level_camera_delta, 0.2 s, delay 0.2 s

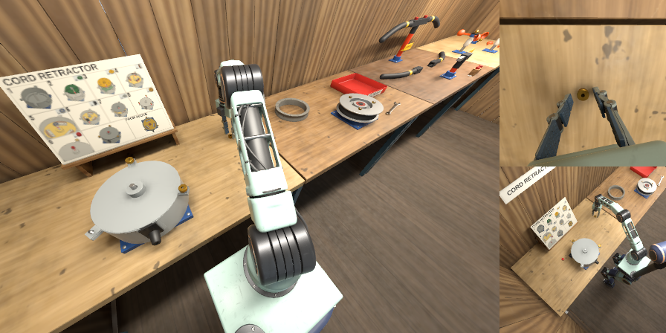R -105 575 717, 1 100 0, 73 -1 -68, 49. Base. Camera 1461, 0 77 64, 100 0 0

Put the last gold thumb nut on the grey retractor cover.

R500510500500500500500 B500500500
